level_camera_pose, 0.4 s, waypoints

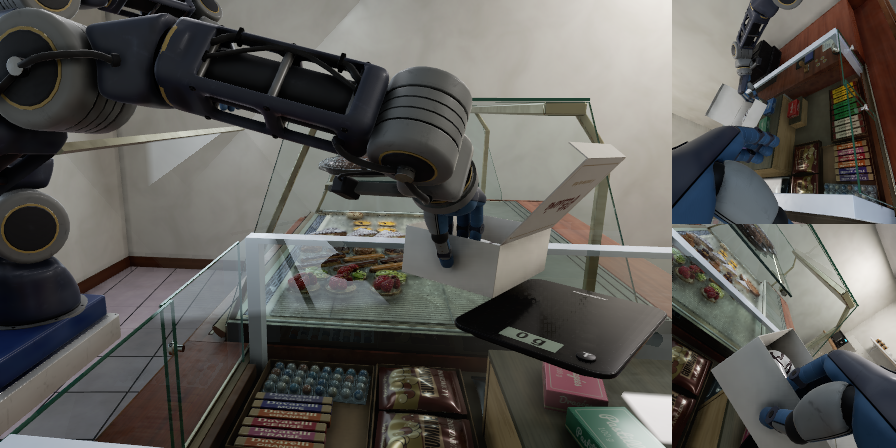R 132 163 541, 14 96 25, 47 -29 83, 0, tips 14 33 104, 19 45 105, 4 43 105, -10 41 103. L -237 -4 983, 0 100 0, -55 0 84, 81, tips 12 18 99, 18 -97 100, 3 -97 101, -11 -98 98. Camera 492, 0 23 97, 100 0 0
R533541385514596525547471583000t500500500i500500500m500500500r500500500 L441499496500600500445500584081t500500500i500500500m500500500r500500500

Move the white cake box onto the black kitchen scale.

R548542374521595523564468570000t499515494i499490496m500495497r500498499
